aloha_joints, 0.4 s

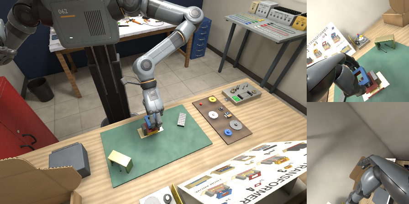R joints -5 52 23 144 -134 57 -62, 492 -186 413, 64 75 -13, 73 -66 -19, 96, tips 17 -13 122, 29 106 123, 6 107 125, -18 107 121. L joints 30 76 -60 130 23 -68 88, 506 232 101, 0 -1 -100, -98 -22 0, 52, tips 16 -13 124, 27 -82 125, 6 -82 124, -14 -42 56. Torso joints 785. Base. Camera 934 179 637, -70 10 -71, 18 98 -3
[0.516, 1.328, -1.040, 2.271, 0.398, -1.183, 1.533, 0.54, 0.016, -0.013, 0.124, 0.027, -0.082, 0.125, 0.006, -0.082, 0.124, -0.014, -0.042, 0.056, -0.095, 0.903, 0.403, 2.510, -2.330, 0.990, -1.083, 1.00, 0.017, -0.013, 0.122, 0.029, 0.106, 0.123, 0.006, 0.107, 0.125, -0.018, 0.107, 0.121, 0.785, 0.000, 0.000, 0.000]

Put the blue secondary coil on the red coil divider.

[0.504, 1.302, -1.056, 2.268, 0.360, -1.195, 1.550, 0.39, 0.018, -0.034, 0.120, 0.026, -0.070, 0.124, 0.006, -0.071, 0.122, -0.013, -0.043, 0.056, -0.097, 0.903, 0.404, 2.510, -2.329, 0.989, -1.084, 1.00, 0.017, -0.013, 0.122, 0.029, 0.106, 0.124, 0.006, 0.107, 0.125, -0.018, 0.107, 0.121, 0.785, 0.000, 0.000, 0.000]
